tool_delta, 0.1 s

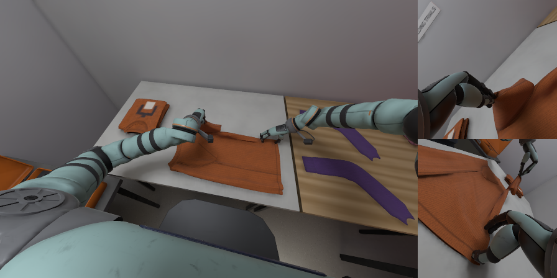R 281 575 354, 0 100 0, -98 0 19, 47, tips 13 9 104, 18 69 105, 4 69 105. L -39 470 388, 6 95 32, -18 33 -93, 0, tips 12 -40 104, 19 -44 106, 4 -36 104. Base. Head 12 52. Camera 1388, -2 84 54, 100 2 0

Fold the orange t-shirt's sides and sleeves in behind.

R500500502500500500491t500505500i500495500m500496500 L500500500t505473485i497522489m501507495 E501499
